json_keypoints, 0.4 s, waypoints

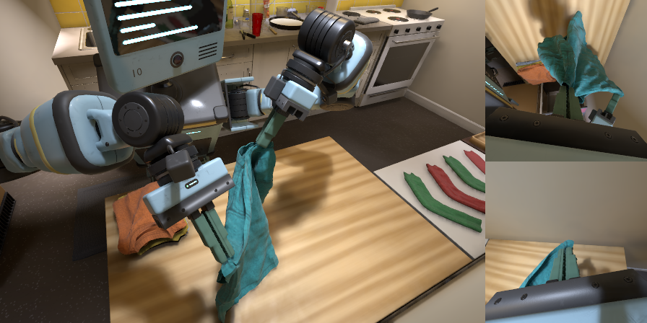R 663 37 322, 67 29 -69, 39 -92 -1, 2. L 477 171 355, 14 -51 -85, 95 -17 26, 3. Base. Camera 823 2 648, -69 25 -68, 31 95 4
{"right": {"points": [582.6, 2.2, 403.9, 658.2, 47.6, 321.6, 667.0, 27.0, 321.4]}, "left": {"points": [460.1, 232.3, 456.7, 487.4, 169.2, 357.7, 465.8, 173.1, 351.8]}, "base": [0.0, 0.0, 0.000]}

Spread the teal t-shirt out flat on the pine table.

{"right": {"points": [591.5, 11.7, 412.4, 667.8, 60.8, 333.2, 676.5, 42.8, 333.0]}, "left": {"points": [454.3, 219.4, 463.8, 473.5, 139.8, 375.6, 453.7, 140.8, 372.6]}, "base": [0.1, 0.0, 0.000]}
